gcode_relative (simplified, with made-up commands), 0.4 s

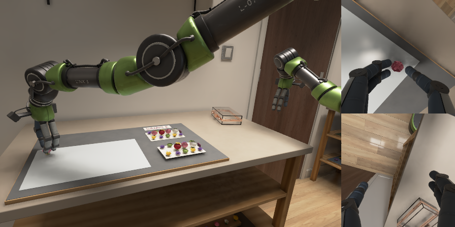R 559 -246 124, 0 0 -100, -42 91 0, 123, tips 0 -71 145, 12 70 146, -12 70 146. L 543 766 45, 0 0 -100, 84 54 0, 27, tips 0 23 146, 12 -21 147, -12 -22 147. Base. Camera -140 607 337, 90 -35 -28, -35 -94 4

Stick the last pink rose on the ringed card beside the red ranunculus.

T1 G91 G1 X0.0 Y0.0 Z0.0 A0.0 B0.0 C0.0 S124.2
T2 G91 G1 X-0.1 Y0.0 Z-1.2 A0.0 B0.0 C0.0 S27.3
